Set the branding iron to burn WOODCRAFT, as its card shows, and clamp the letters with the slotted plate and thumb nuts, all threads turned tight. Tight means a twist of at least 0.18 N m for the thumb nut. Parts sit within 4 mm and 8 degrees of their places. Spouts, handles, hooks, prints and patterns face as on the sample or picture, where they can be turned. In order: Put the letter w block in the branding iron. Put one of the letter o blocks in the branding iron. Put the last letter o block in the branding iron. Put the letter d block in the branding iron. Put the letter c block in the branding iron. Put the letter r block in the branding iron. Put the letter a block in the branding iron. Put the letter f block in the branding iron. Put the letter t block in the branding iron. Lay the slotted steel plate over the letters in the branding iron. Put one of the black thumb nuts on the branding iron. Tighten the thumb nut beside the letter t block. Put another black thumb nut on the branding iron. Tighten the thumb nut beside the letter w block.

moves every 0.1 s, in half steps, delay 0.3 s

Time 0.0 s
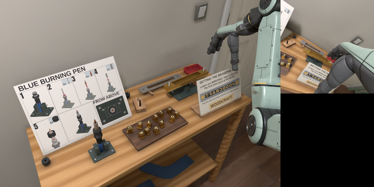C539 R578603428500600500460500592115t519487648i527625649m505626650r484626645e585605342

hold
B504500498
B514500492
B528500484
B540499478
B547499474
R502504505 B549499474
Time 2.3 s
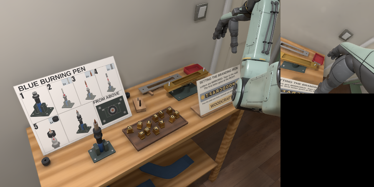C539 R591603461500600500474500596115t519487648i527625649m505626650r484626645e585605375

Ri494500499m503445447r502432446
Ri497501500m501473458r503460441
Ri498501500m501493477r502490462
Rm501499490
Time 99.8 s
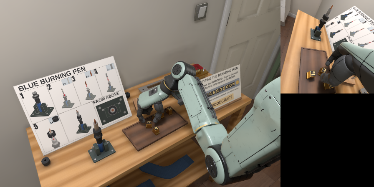C539 R507665406500600500400500502017t520531648i520581650m508552590r487549580e557624328

R500508500i501494500
Rt499504500i500494500
R500500500i500494500
Rt500503500i500494500
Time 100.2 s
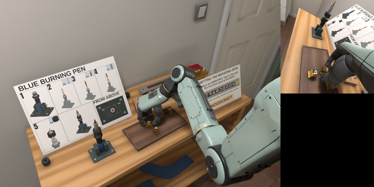C539 R507668406500600500400500502010t520534648i521576650m508552590r487549580e557624328

Rt501500500i500497499
Rt501507498i501493497m500500498r500500498
R502488501500502500500t501513496i502488495m500499496r500500496
R503470503t501516496i502486495
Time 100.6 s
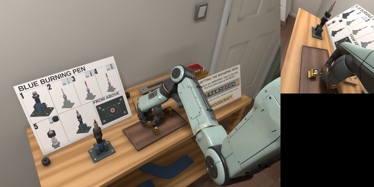C539 R507668406500600500400500502007t519535649i521571651m508552590r487549580e557624328

R512448514501512503500m500500496r500500497
R521432526500526504500t502514496m500500496r500500497
R531428539500532504500m500500496r500500497
R541432552500534504500m500500496r500500497
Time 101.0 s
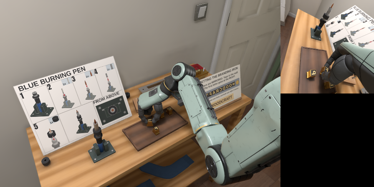C539 R509662407499600500400499506004t519537648i521570650m508552585r487549576e557624328

R547442563500536504500m500500496r500501497
R551452569500538504500
R554460573502538505500m500500497r500501497
R556468574503536503500
